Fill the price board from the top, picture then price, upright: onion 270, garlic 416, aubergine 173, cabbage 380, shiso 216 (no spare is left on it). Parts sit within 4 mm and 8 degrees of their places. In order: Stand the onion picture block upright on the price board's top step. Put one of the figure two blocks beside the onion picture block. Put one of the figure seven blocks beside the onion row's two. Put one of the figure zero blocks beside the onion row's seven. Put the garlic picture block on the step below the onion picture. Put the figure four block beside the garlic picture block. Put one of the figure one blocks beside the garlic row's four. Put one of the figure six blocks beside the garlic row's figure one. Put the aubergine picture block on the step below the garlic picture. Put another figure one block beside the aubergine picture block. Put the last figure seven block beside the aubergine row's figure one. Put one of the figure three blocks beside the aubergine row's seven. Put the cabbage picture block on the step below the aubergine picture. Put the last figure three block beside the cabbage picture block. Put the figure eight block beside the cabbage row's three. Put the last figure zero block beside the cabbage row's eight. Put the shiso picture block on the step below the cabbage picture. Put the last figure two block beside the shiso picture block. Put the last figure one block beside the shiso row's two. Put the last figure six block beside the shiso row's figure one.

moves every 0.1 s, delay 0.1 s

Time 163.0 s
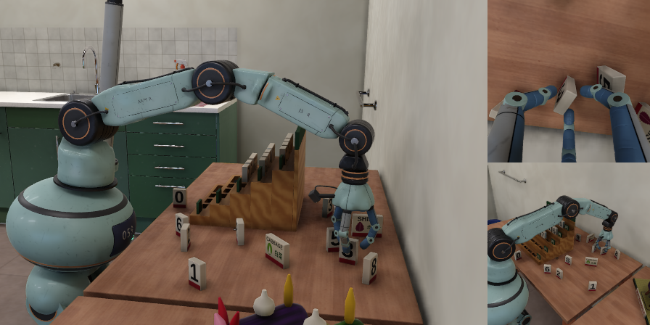C514 R567615525500600500551500586033t500476647i521512647m479512647e489525551

Ri492495499m507495499
hold
Rt500501500
Rm506497499
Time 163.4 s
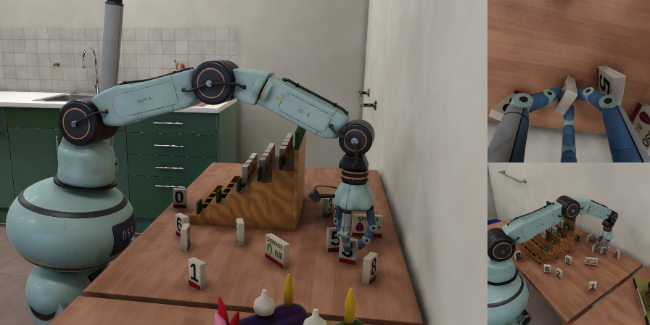C514 R567615525500600500551500586022t500478647i515508647m484509647e489525551

Rt500503499i498499499m507496499
Rt500505498i497498499m509495498
Rt500506498i498499500
Rt500507498i499500500m507494496
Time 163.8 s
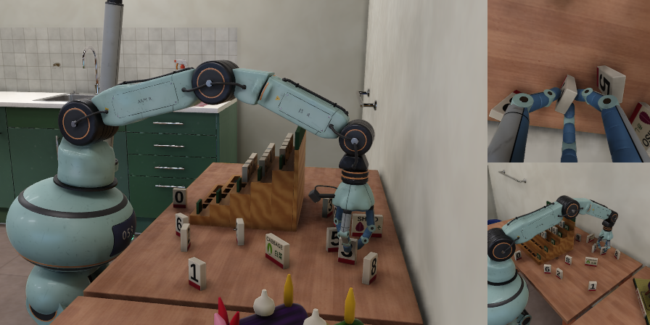C514 R567615525500600500551500586018t500478647i513508647m488508648e489525551

Rm505493495
R500499500
R500492500
R499483500
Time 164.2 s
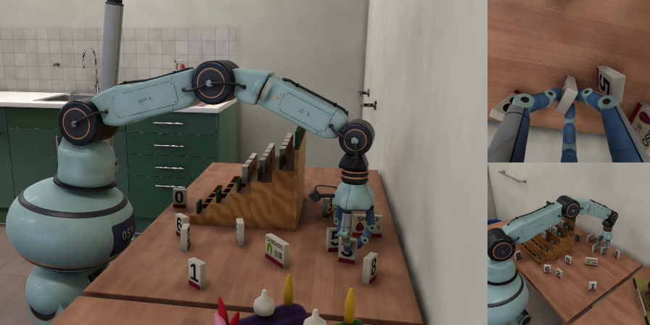C514 R567612525500600500551500586018t500479647i513508647m488508646e489524552

R494475504500502500500
R486471509500506499500
R476469515500510499500
R468468520501513499500
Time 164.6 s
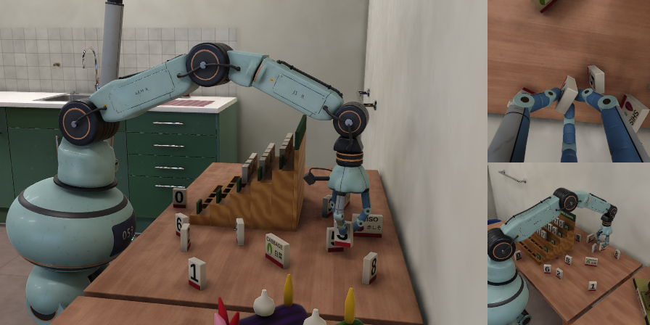C514 R562602528502600499558500581018t500479647i513508647m488508646e483509554

R464468523502515499500
R463469525502515500500
R463471527502516500500
R463473528502516499500
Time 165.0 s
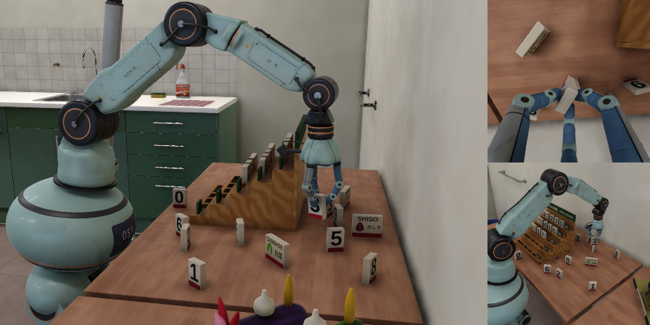C514 R546589539504600501575496566018t500479647i513508647m488508646e469488561

R463474529502516499500
R464475529503516500500
R464475531503516500500
R465476532503516500500
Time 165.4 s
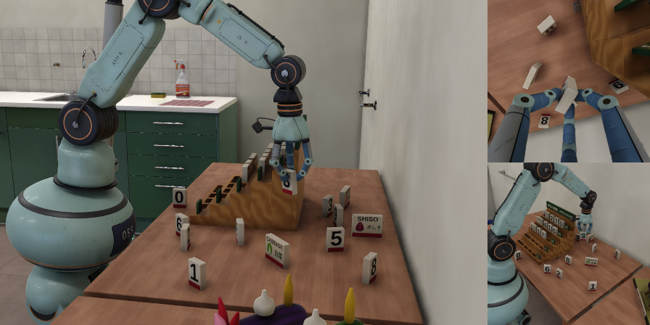C514 R528576554507600503590492544018t500479647i513508647m488508646e452473568

R466479535503516499500
R467482537503517499500
R468486540503518500500
R472491542503517500500
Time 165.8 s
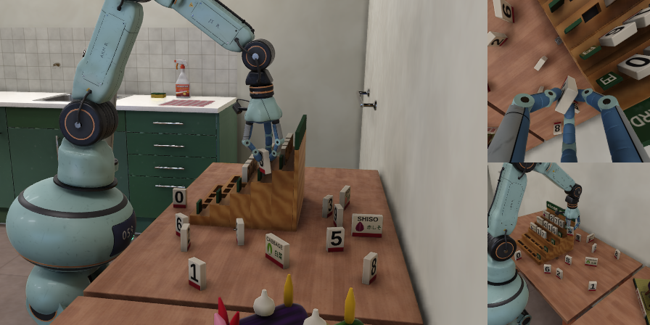C514 R514569571510599505598489519018t500479647i513508647m488508646e435465574

R477497547504517499500
R482505549504518499500
R486514547504518499500
R489521543504517499500
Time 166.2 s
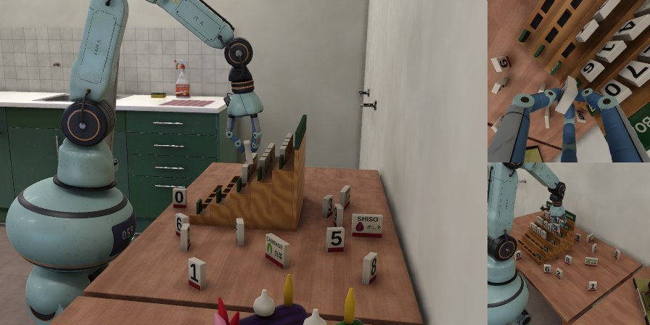C514 R507573591514599506599486492018t500479647i513508647m488508646e427462577

R491528530503515499500
R492532518503512499500
R495527508502507499500
R498519503
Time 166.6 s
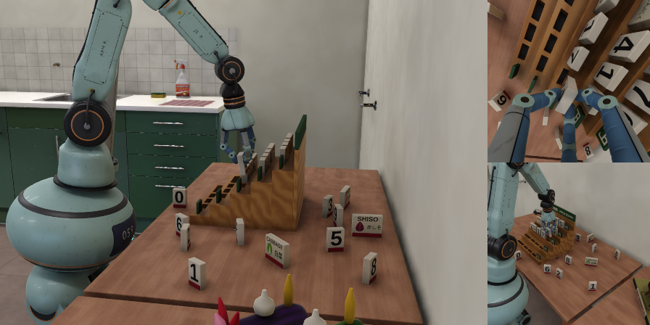C514 R505584598517598507596485477018t500479647i513508647m488508646e432463579

R500510501
hold
hold
hold
hold
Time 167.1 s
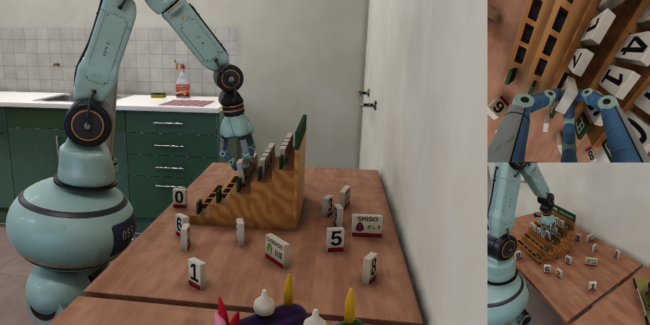C514 R505587599517598507596485477018t500479647i513508647m488508646e434464580

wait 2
R500502499503499501500
R501504499506498501500
R501505499
R500505499
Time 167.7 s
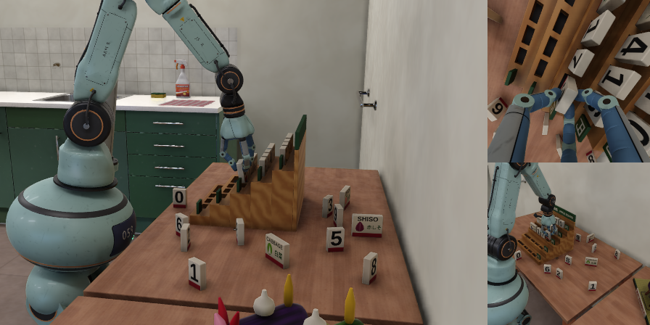C514 R505588598516598512597487478018t500479647i513508647m488508646e435465579

R498505499
R497505498
R497504498
R498504498500500501500
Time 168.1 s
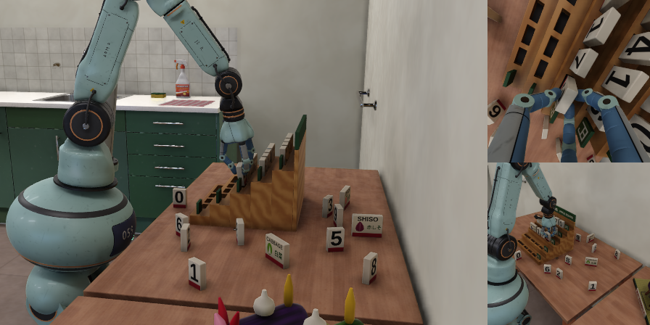C514 R504590598516598512597487478018t500479647i513508647m488508646e436465579

R500505500498500503500
R503506503495500505500
R505506504494501507500
R505505503495501508500
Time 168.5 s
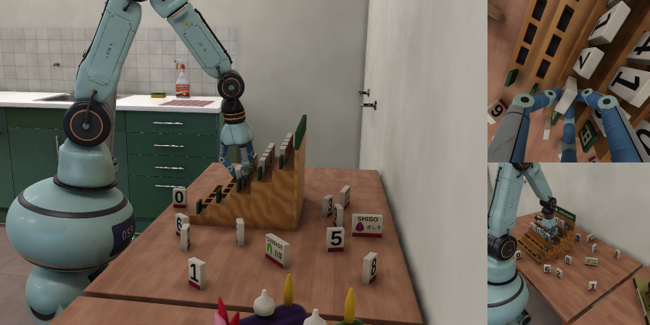C514 R504592598510599508597492479018t500479647i513508647m488508646e441467581

R504504502497500506500
hold
hold
R500500500500500500500
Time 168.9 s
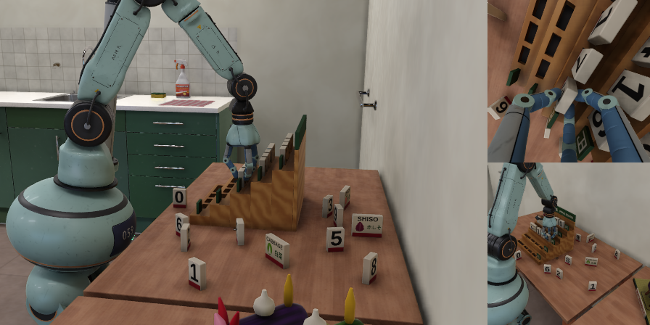C514 R506594599503600504598498478018t500479647i513508647m488508646e445469582

hold
hold
Rt500500499m499500500
Rt500500501m501500500
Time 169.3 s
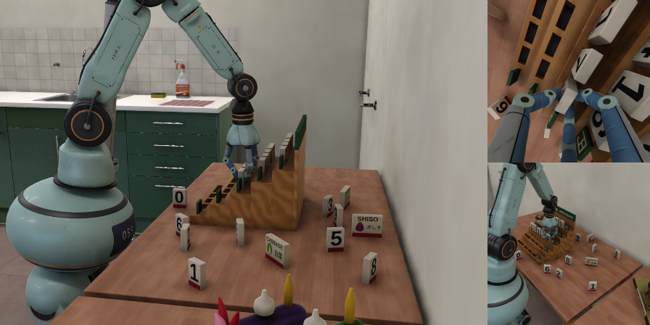C514 R506594599503600504598498478018t500479647i513508647m488508646e445469582

Rt500498500i502501500m498501500
R499500500t500496500i504502500m497502500
R499499500t500490499i511506500m488506500
R499497500t500490499i512506500m487506500
